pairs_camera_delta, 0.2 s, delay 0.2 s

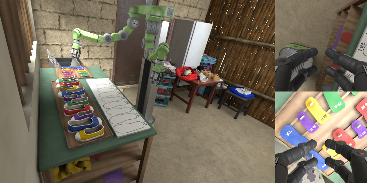R -664 -369 1620, -21 91 36, -20 33 -93, 13, tips 18 -15 146, 18 14 147, -18 14 147, -18 -14 147. L 143 -67 1154, -13 89 44, -73 21 -65, 12, tips 18 15 147, 18 -14 147, -18 -14 147, -18 14 147. Base. Camera 1420, 13 -89 -44

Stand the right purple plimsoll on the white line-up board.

R: position x=+1 y=+2 z=-5 rotation rx=+0.4 ry=+0.0 rz=+0.1 grip=+1 thumb thumb_x=+0 thumb_y=+0 thumb_z=+0 index index_x=+0 index_y=+0 index_z=+0 middle middle_x=+0 middle_y=+0 middle_z=+0 ring ring_x=+0 ring_y=+0 ring_z=+0 | L: position x=+0 y=+6 z=-3 rotation rx=+0.3 ry=+0.0 rz=+0.1 grip=+1 index index_x=+0 index_y=+0 index_z=+0 middle middle_x=+0 middle_y=+0 middle_z=+0 ring ring_x=+0 ring_y=+0 ring_z=+0 | base forward=+14 left=+75 turn_left=+8.1
